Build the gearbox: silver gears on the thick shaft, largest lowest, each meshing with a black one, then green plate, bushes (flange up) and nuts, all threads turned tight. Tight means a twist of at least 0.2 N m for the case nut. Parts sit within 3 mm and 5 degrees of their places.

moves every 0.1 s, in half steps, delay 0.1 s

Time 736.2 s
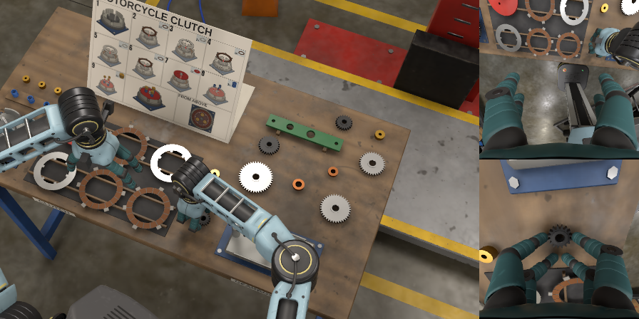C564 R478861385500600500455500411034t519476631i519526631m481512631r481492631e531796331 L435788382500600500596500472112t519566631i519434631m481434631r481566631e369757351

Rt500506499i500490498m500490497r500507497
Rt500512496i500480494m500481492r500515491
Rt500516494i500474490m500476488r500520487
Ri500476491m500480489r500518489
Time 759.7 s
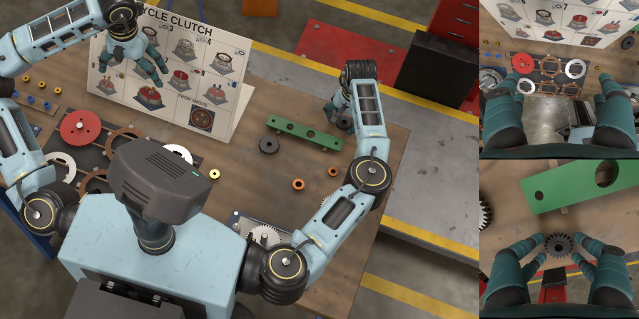C564 R575861452500600500420500561039t518472631i519528631m481527631r481472631e569795376 L445788443500600500596500472112t519566631i519434631m481434631r481566631e379757412

Rt500505500i500494500m500494500r500505500
R500502497t500505500i500495500m500494500r500506500
Rt500505500i500494500m500494500
Rt500501499i500498499m500498499r500502499
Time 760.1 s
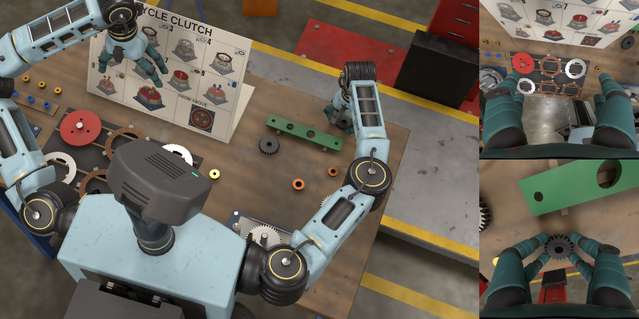C564 R574861452500600500420500561030t518477631i519523631m481523632r481477631e569796376 L445788443500600500596500472112t519566631i519434631m481434631r481566631e379757412

Rt500507498i500489497m500489497r500510497
Rt500513495i500480492m500480492r500519493
Rt500517494i500475489m500474489r500525490
R499498496
R498480494500498500500t500513495i500479491
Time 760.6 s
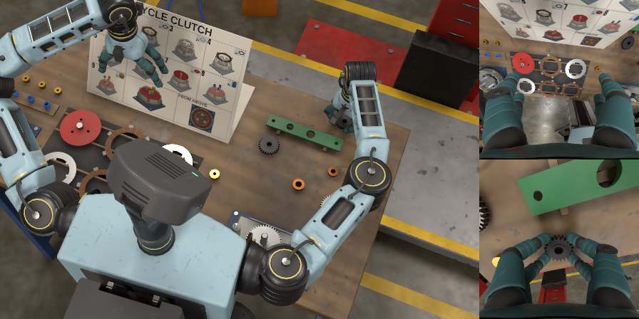C564 R574862452500600500420500561021t519481630i519518630m481521631r481478631e569796376 L445788443500600500596500472112t519566631i519434631m481434631r481566631e379757412

R494460487500492500500
R476442466500472500500
R456438438500452500500t499512496
R440446415500432500500
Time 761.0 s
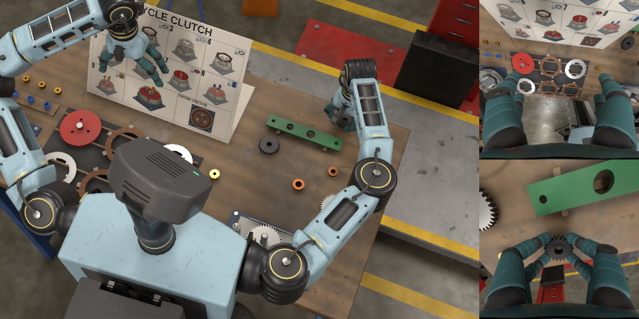C564 R573857450500600500417500556020t519481630i519518630m481520631r481478631e572793373 L445788443500600500596500472112t519566631i519434631m481434631r481566631e379757412

R431458402500422500500
R427466397497416500500
R425468397497416500500
R425468397496416501500
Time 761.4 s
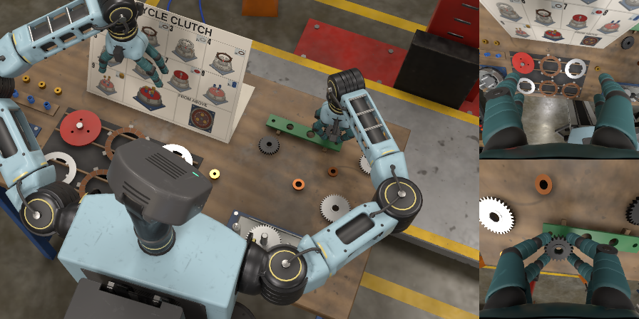C564 R563849435501600501401501517020t519481630i519518630m481520631r481478631e582790361 L445788443500600500596500472112t519566631i519434631m481434631r481566631e379757412

R425468397497414502500
R425468397497414502500
R426468395497414502500
R426468395497414500500e515486465
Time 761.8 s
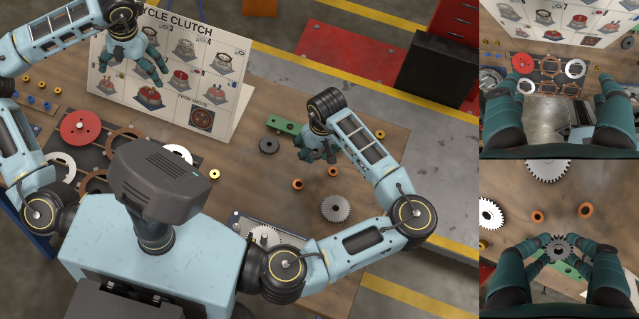C564 R551844421501600501403501474020t519481630i519518630m481520631r481478631e587789351 L445788443500600500596500472112t519566631i519434631m481434631r481566631e379757412

R425468397497416500500e510486473
R426468398497416500500e507486478
R429470403496420501500e505490487
R442476418496432501500e501490494
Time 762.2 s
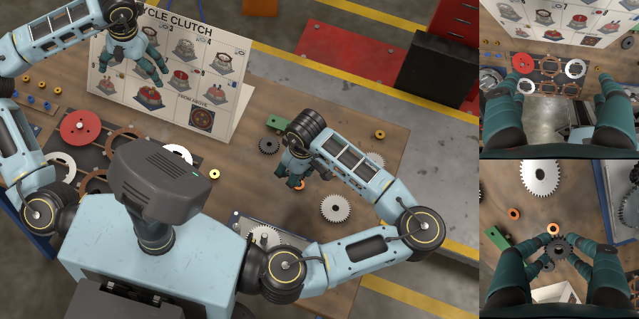C564 R537838401501600502432502427020t519481630i519518630m481520631r481478631e589786345 L445788443500600500596500472112t519566631i519434631m481434631r481566631e379757412

R455482436496448501500
R473488462498470501500
R486494480498486501500
hold
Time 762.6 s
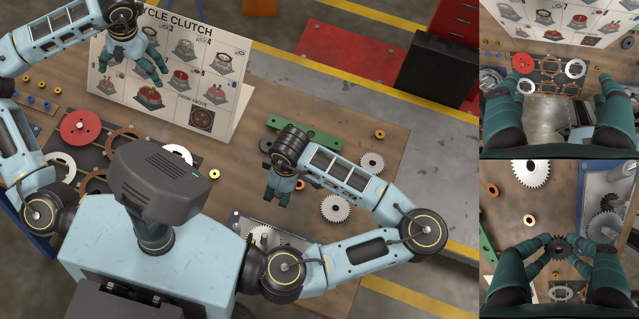C564 R529835390501600501460501408020t519481630i519518630m481520631r481478631e590785344 L445788443500600500596500472112t519566631i519434631m481434631r481566631e379757412

hold
hold
B499500500
B491496500
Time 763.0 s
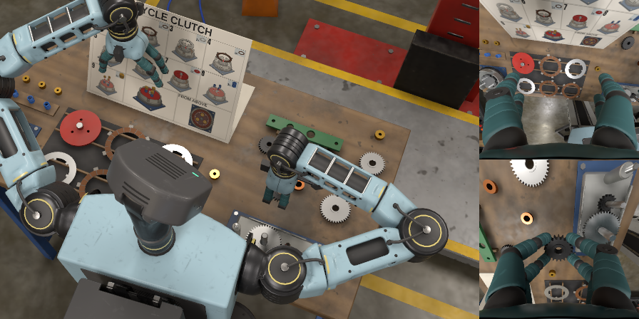C564 R528835389500600500462500408020t519481630i519518630m481520631r481478631e590785344 L445788443500600500596500472112t519566631i519434631m481434631r481566631e379757412

B478490499
B464484499
B455480499
B452478499
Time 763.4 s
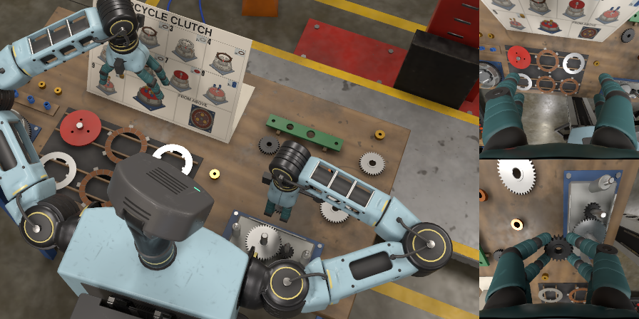C564 R530835378501600500462500408020t519481630i519518630m481520631r481478631e591785335 L446789432500600500596500472112t519566631i519434631m481434631r481566631e380757403

B458481499
B469486499
B485493499
hold
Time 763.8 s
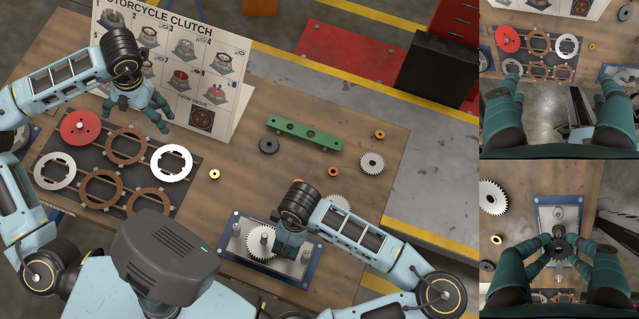C564 R533835359500600501461501408020t519481630i519518630m481520631r481478631e593785316 L450788413500600501596500471112t519566631i519434631m481434631r481566631e383757384

hold
hold
hold
hold
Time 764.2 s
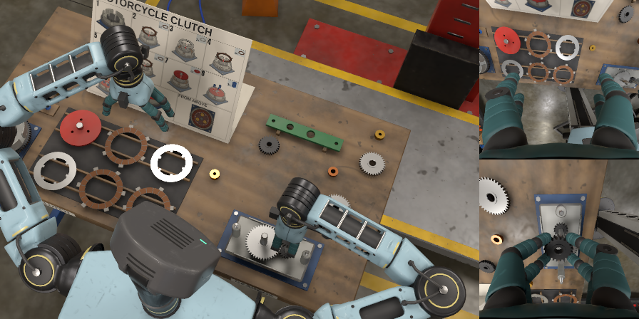C564 R532835361500600500461500408020t519481630i519518630m481520631r481478631e594785315 L449789415500600500596500471112t519566631i519434631m481434631r481566631e383757384

Ri501480492m501476490r501524490
hold
hold
hold
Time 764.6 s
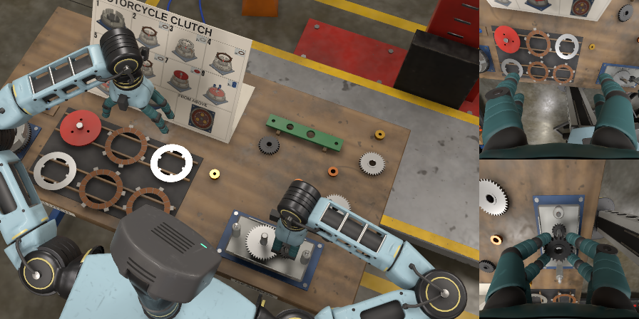C564 R533835360500600500461500408020t519481630i519518630m481520631r481478631e594785315 L450788414500600500596500471112t519566631i519434631m481434631r481566631e383757384

hold
hold
hold
R499510498
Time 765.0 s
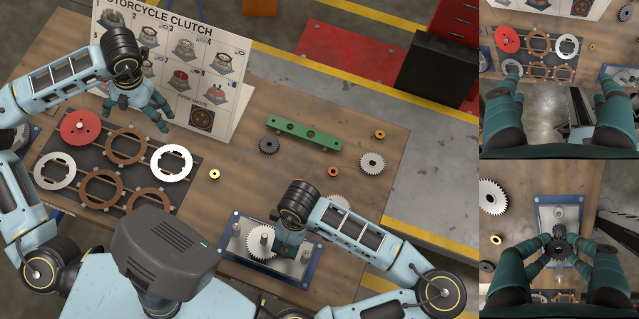C564 R533835360500600500461500408020t519481630i519518630m481520631r481478631e594785315 L449788414500600500596500471112t519566631i519434631m481434631r481566631e383757383

R496518498500498500500
R496518498
hold
hold
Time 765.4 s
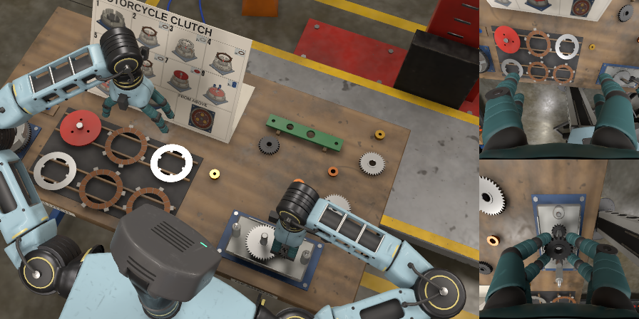C564 R532837360500600500462500407020t519481630i519518630m481520631r481478631e594786315 L449788414500600500596500471112t519566631i519434631m481434631r481566631e383757384

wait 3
Ri501480492m501476490r501524490
Ri501480492m501476490r501525490
Ri501480492m501476490r501525490
Ri501480492m501476490r501525490
Ri501480492m501476490r501524490
Ri501480492m501476490r501525490
R500504497i501480492m501476490r501525490
R500514497i501480492m501476490r501525490
R502524496i501480492m501476490r501525490
R500528497i501480492m501476490r501525490
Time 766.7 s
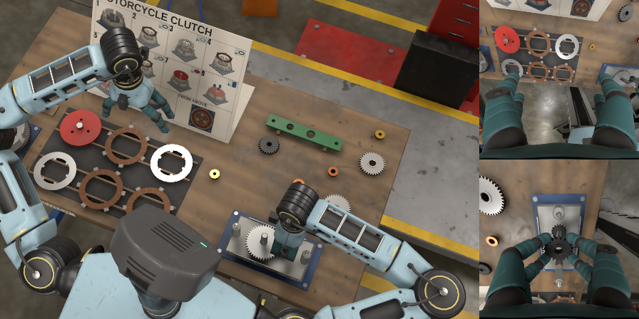C564 R532838360500600500462500407020t519481630i519518630m481520631r481478631e594786315 L449788414500600500596500471112t519566631i519434631m481434631r481566631e383757384

R500534497i501480492m501476490r501525490
R499540498i501480492m501476490r501525490
R499542498i501480492m501476490r501525490
R499536498i501480492m501476490r501525490
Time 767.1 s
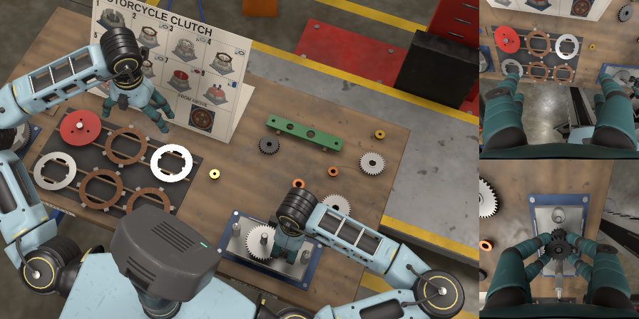C564 R533844360500600500462500407020t519481630i519518630m481520631r481478631e594789314 L449788414500600500596500471112t519566631i519434631m481434631r481566631e383757384

R499530498i501480492m501476490r501525490
R499526498i502480492m502476490r502525490
R499518498i502480492m502476490r502525490
R499510498i502480492m502476490r502525490
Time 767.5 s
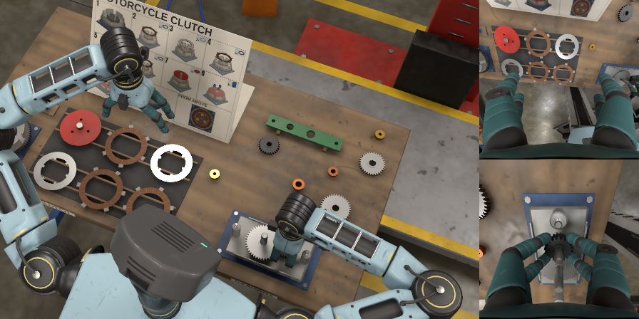C564 R533850360500600500462500407020t519481630i519518630m481520631r481478631e594791314 L450788414500600500596500471112t519566631i519434631m481434631r481566631e383757383

Rt500506498i501490496m501487496r501513496
Rt500500501i500500501m500501500r500499500
R499500498t500498500i500502500m500502500r500498500
Rt500496500i500504500m500504500r500496500
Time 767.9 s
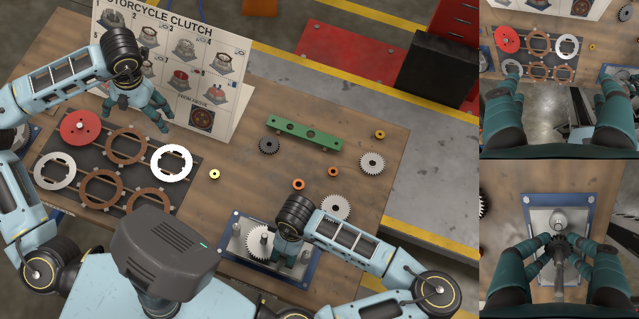C564 R533852360500600500462500407023t519480630i519519631m481522631r481477631e594791314 L449788414500600500596500471112t519566631i519434631m481434631r481566631e383757384

Rt499493500i500508500m500506500r500494500
Rt499491501i500509500m500507500r500494500
Rt499492501i500509500
Rt500497500i500504500m500502500r500499500
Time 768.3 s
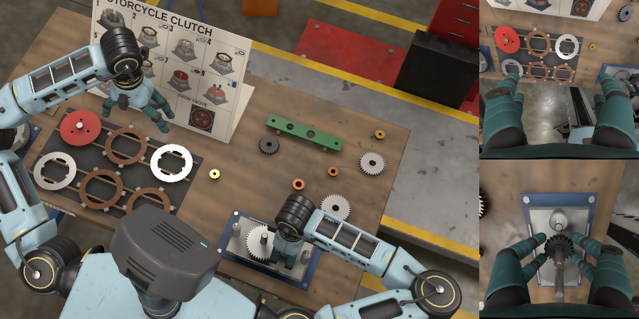C564 R533852360500600500462500407035t519474630i519525631m481527631r481472631e594792314 L449788414500600500596500471112t519566631i519434631m481434631r481566631e383757384

hold
Rt500501500i500499500
R499496498t500493500i500506500m500507500r500493500
R499478498t500482500i500518500m500518500r500482500
R502456499500502500500m500518500r500482500
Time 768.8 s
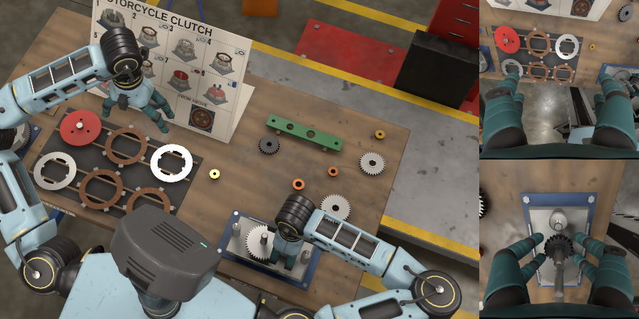C564 R532851360500600500462500407047t519468631i519531631m481531631r481469631e594791314 L449788414500600500596500471112t519566631i519434631m481434631r481566631e383757384

R511430509500508500500t500488500i500513500
R526418523500518500500i500506500
R551438547500536500500
R572470567498550501500
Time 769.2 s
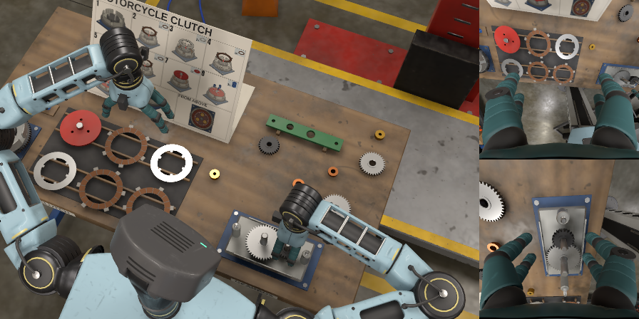C564 R534842361500600500458500409077t519453631i519546631m481546631r481454631e594788314 L449788414500600500596500471112t519566631i519434631m481434631r481566631e383757384

R585508577498560501500e503498498
R586532579500562500500e497504507
R586548579502562499500e497510512
R583554576502558499500e494516519
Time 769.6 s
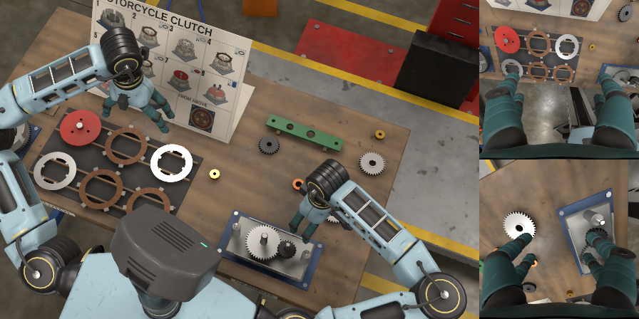C564 R549841375499600499429498430078t519453631i519547631m481547631r481453631e594787313 L450788414500600500596500471112t519566631i519434631m481434631r481566631e383757384

R575552567503552498500e494516519
R565546557502546496500e491514526
R547536542502534496500e492510523
R533524528502524499500
